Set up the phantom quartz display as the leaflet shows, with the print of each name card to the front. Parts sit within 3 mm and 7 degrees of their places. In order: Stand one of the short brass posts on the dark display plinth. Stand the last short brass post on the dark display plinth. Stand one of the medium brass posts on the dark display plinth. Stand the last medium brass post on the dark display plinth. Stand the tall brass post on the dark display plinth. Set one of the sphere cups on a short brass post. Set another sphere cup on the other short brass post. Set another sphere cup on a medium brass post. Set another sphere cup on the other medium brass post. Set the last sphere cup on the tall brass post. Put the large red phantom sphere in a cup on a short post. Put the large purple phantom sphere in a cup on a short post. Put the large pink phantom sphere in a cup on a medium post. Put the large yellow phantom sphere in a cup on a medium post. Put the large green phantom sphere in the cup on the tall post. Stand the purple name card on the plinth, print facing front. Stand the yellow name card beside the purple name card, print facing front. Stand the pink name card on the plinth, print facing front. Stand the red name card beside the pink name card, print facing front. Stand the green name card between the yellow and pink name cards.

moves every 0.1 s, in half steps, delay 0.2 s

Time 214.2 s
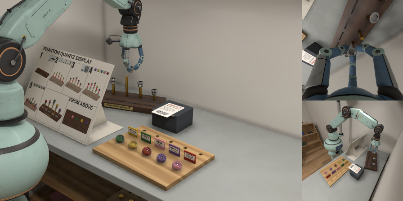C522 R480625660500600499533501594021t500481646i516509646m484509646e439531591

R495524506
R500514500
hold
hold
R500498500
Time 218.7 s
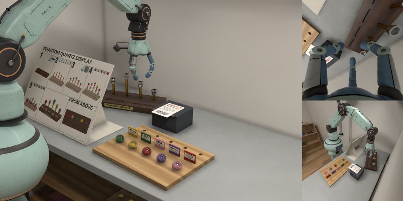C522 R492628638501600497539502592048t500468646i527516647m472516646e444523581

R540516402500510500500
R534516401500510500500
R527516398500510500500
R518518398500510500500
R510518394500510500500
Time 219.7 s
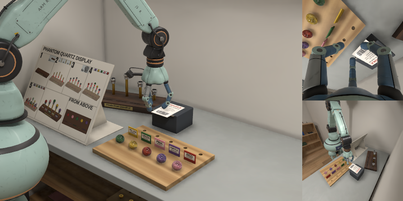C522 R505638583500600499555501583048t500468646i527516647m472516646e453512557

R485516396500508500500
R485518397500506500500
R486520409497504501500
R488522423497504501500
R493526450
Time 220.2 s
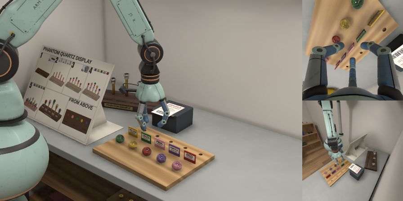C522 R501643554500600501561499579048t500468646i527516647m472516646e455508545

R496532476
R497528492
R500514500
hold
hold
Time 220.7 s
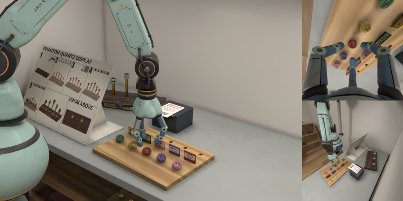C522 R499650542500600500562500578048t500468646i527516647m472516646e459511540

hold
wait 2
R501514498
R503528499
R503534499
R500532500
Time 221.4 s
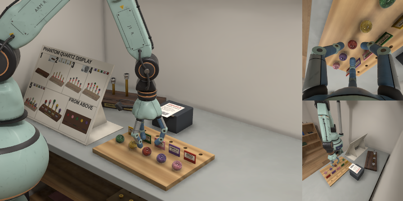C522 R499652542500600500562500578048t500468646i527516647m472516646e461512540

R498528499
R500522500
R500512500
R500504500
hold
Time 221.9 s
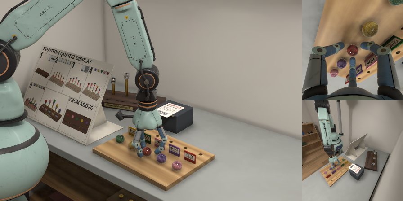C522 R499660542500600500562500578048t500468646i527516647m472516646e466518541

hold
Rt500505500i495497500m505497500
Rt500504500i496498499m503498500
Rt500513496i483490493m516491494
Rt500504500i496498500m504498500
Rt500503501i502501502m502499501
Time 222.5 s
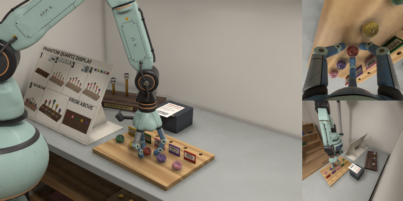C522 R499660542500600500562500578039t500472646i523513646m476514646e466518541

Rt500505499i494496498m506496498
Rt500519491i476486486m523487487
Rt500525487i468482479m530483480
R500498500t500522489i472484482m527485483
R500484500i474485483m525486484
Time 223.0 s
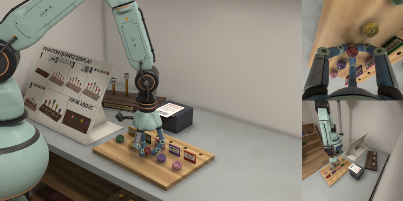C522 R499660542500600500562500578026t500478645i518510645m482510645e466518541

R501468503t500520490i475486484m524486485
R500448513t500519490i476486485m523487486
R501436529500498500500t500518491i477486486m523487487
R505442555500496500500m522488487
R508454581500494500500t500519491m523487486
